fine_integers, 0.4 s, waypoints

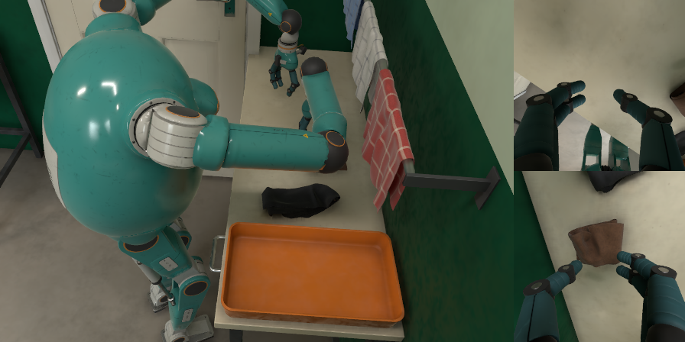R 505 -71 882, 20 -11 -97, -84 49 -23, 50, tips 0 -34 146, 12 33 147, -12 33 147. L 512 181 890, 1 -1 -100, 19 -98 1, 40, tips 0 29 146, 12 -28 146, -12 -28 147. Base. Camera -131 -856 1760, 33 61 -72, 90 -44 4
50484,-7130,88189,-14940,26121,-2936,4962,0,-3385,14592,1152,3303,14651,-1151,3271,14663,51236,18082,88985,31149,3067,98,4025,0,2922,14570,1152,-2809,14642,-1152,-2818,14680,0,0,0

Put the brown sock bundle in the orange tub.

49648,-6695,88225,-14945,26113,-2948,4952,0,-3397,14588,1152,3314,14644,-1151,3283,14657,51244,18079,88984,31150,3066,100,4072,0,2962,14565,1151,-2820,14635,-1152,-2829,14673,11,11,0
